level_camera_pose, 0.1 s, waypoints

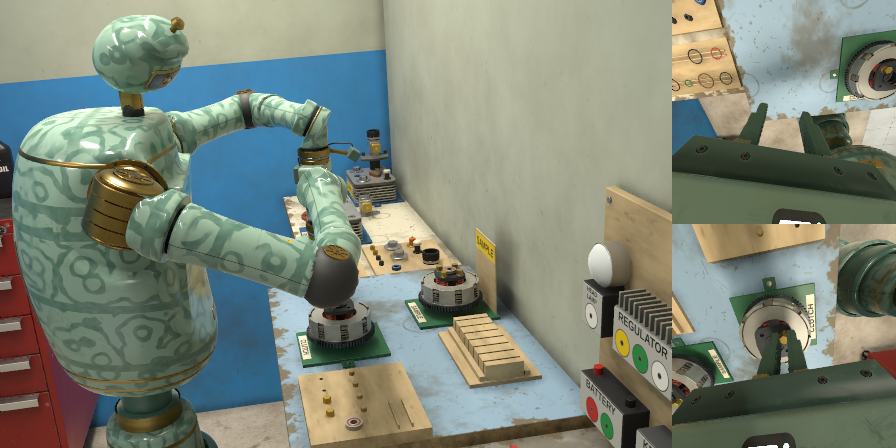R -53 562 1288, 0 100 0, -98 0 -21, 11. L -72 475 1527, 0 100 0, -21 0 -98, 45. Base. Camera 1519, -2 31 95, 100 7 0
R487641572500600500402500479011 L482619632500600500479500402045 B500500500

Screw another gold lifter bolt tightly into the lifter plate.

R487642572500600500402500480000 L482619631 B499500500
